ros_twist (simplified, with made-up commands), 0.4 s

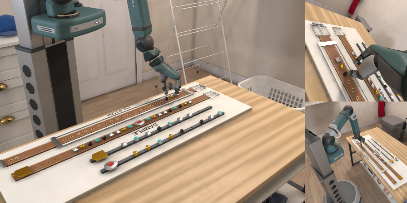R 571 77 781, 1 0 -100, 99 13 1, 14, tips 15 27 124, 15 67 126, 7 44 74. Base. Camera 1165 -978 1382, -48 74 -47, 84 55 0

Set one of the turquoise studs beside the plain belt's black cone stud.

twist: {linear: {x: 0.190, y: 0.004, z: 0.009}, angular: {x: 0.00, y: 0.00, z: -0.04}}
gripper: {position: 0.014}
thumb: {thumb_x: 0.000, thumb_y: 0.000, thumb_z: 0.000}
index: {index_x: 0.000, index_y: 0.000, index_z: 0.000}
middle: {middle_x: 0.000, middle_y: 0.000, middle_z: 0.000}
cmd_vel: {linear: {x: 0.000, y: 0.000}, angular: {z: 0.000}}
